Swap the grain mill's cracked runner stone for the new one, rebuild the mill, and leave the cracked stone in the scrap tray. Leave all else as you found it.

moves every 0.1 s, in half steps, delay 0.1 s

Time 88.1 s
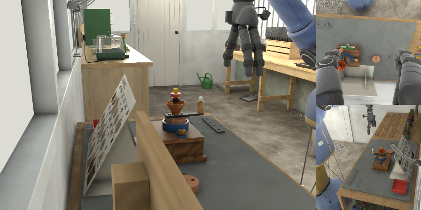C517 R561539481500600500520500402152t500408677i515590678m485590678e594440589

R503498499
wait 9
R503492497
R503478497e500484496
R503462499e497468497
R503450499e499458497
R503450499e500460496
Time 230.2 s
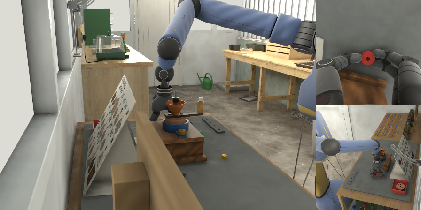C517 R506623554500600500589500546025t500473658i515520660m485520660e540490647

R503470499t500508498i500494498m500493498
R501444496500490500500i500493498
R502416494500472500500e516450502
R505394487500450500500m500493497e522432494
R507384477500432500500t500508497i500493497m500492497e525426486
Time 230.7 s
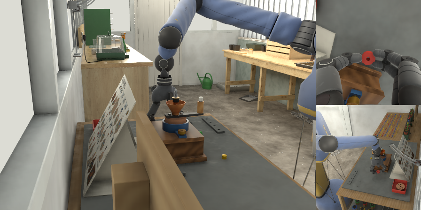C517 R507606553500600500577500563024t500474658i515520660m485520660e544480648

R508382469500420500500e525424475
R510382465500410500500e527422470
R510386463500404500500e528424466
R511390461501402498500e530428462
R512392459501402498500e532428457
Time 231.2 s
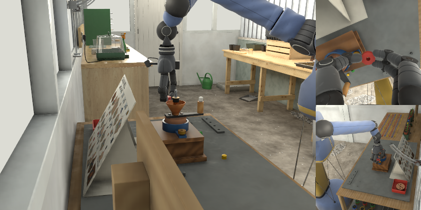C517 R509576544500600500505500600023t500474658i515520660m485519660e552458641

R513396456500402500500e535428456
R514396449500402500500e537430450
R517398442500404500500e539432440
R518408432500410500500
R521426420500420500500
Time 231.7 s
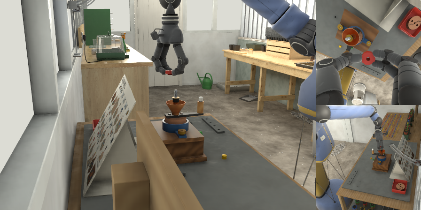C517 R512550530500600500426500567023t500474658i515520660m485519660e563438626

R522458418500434500500
R520498428500450500500
R514530449500466500500
R508538475500482500500
R505528493
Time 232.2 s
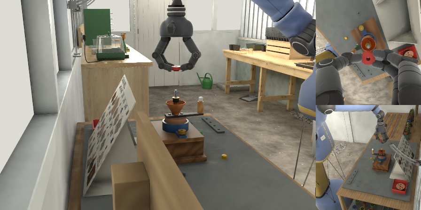C517 R516550514500600501405500531023t500474658i515520660m485519660e564436611

R504512500
hold
hold
hold
R503510499
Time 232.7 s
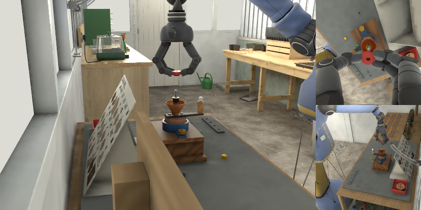C517 R516552514500600500405500531023t500474658i515520660m485519660e563437612

R501524498499500502500
R500536500
R501540498
R501538496
R503526497
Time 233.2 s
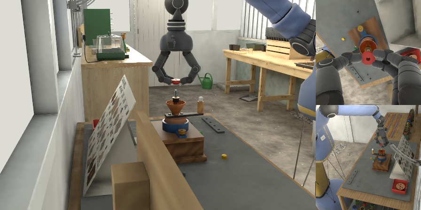C517 R515562514500600500405500531023t500474658i515520660m485519660e560441612

R503510499
hold
R504498500
hold
R503498499
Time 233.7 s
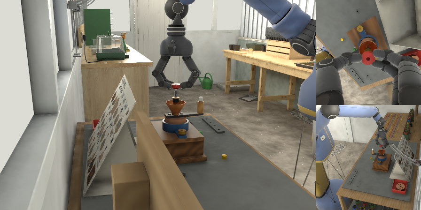C517 R516563514500600500405500531023t500474658i515520660m485519660e559442612

hold
R503500499
R503502499
R503504499e497502492
R503506499
R503506499
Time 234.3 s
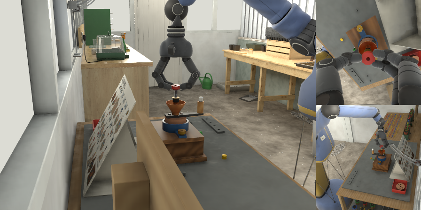C517 R515565514500600500405500531023t500474658i515520660m485519660e559442611

R503508499
R503508499
R503508497
R503508497
R503508499
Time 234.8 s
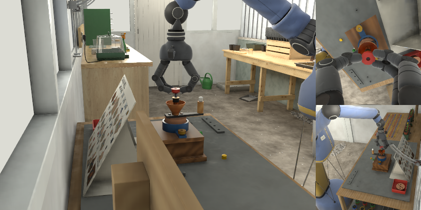C517 R515568514500600500405500531023t500474658i515520660m485519660e558444611

R503506499
R503506499
R503508499
R503508499
R503506499
